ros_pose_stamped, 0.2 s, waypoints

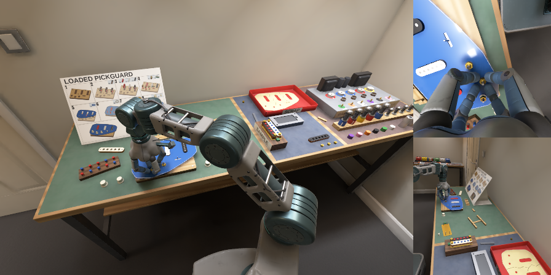R 454 353 44, 0 0 -100, -60 80 0, 20, tips 0 -20 157, 20 0 158, 0 20 158, -19 0 157. Base. Head -3 44. Camera 22 160 613, 72 -3 -69, -5 -100 0
pose: {position: {x: 0.4536, y: 0.3531, z: 0.0442}, orientation: {x: -0.319, y: 0.948, z: 0.001, w: 0.000}}
gripper: {position: 0.0205}
thumb: {thumb_x: 0.0000, thumb_y: -0.0196, thumb_z: 0.1573}
index: {index_x: 0.0203, index_y: 0.0000, index_z: 0.1575}
middle: {middle_x: 0.0000, middle_y: 0.0199, middle_z: 0.1576}
ring: {ring_x: -0.0195, ring_y: 0.0000, ring_z: 0.1571}
base: {forward: 0.0000, left: 0.0000, turn_left: 0.000}
head: {pan: -0.046, tilt: 0.767}

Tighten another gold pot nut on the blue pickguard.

pose: {position: {x: 0.4540, y: 0.3530, z: 0.0432}, orientation: {x: -0.553, y: 0.833, z: 0.001, w: 0.000}}
gripper: {position: 0.0212}
thumb: {thumb_x: 0.0000, thumb_y: -0.0198, thumb_z: 0.1574}
index: {index_x: 0.0204, index_y: 0.0000, index_z: 0.1581}
middle: {middle_x: 0.0000, middle_y: 0.0202, middle_z: 0.1574}
ring: {ring_x: -0.0200, ring_y: 0.0000, ring_z: 0.1574}
head: {pan: -0.045, tilt: 0.768}
